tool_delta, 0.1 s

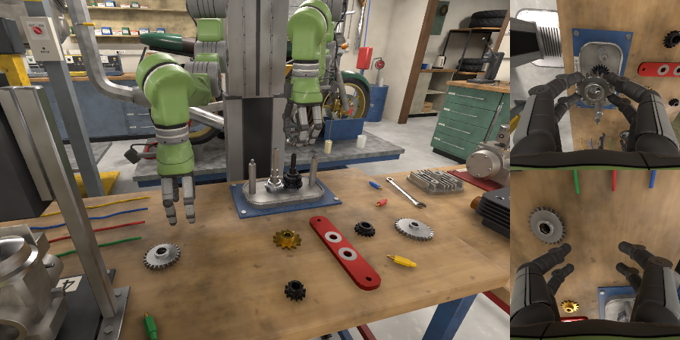R -154 306 457, 0 100 0, -21 0 98, 69, tips 18 -42 146, 18 42 146, -18 42 146, -18 -43 146. L 116 207 621, 1 100 1, 27 1 -96, 34, tips 19 24 146, 18 -26 146, -18 -31 146, -18 30 146. Base. Camera 363, 0 43 90, 100 0 0

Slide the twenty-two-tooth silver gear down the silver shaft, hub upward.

R500500500500500500501t500500500i500500500m500500500r500500500 L454508491499499503485t500487496i500518494m500520495r500480495 B500500500
